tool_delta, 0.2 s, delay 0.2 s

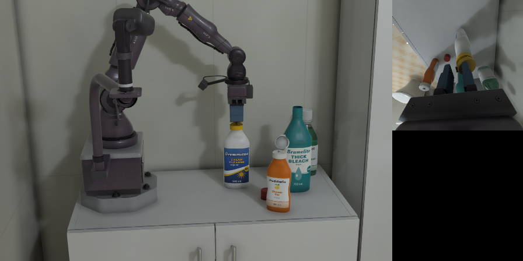R 110 480 1660, 0 100 0, 3 0 100, 21. Camera 716, -1 30 95, 100 2 0

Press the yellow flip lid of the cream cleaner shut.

R500497513500500500500
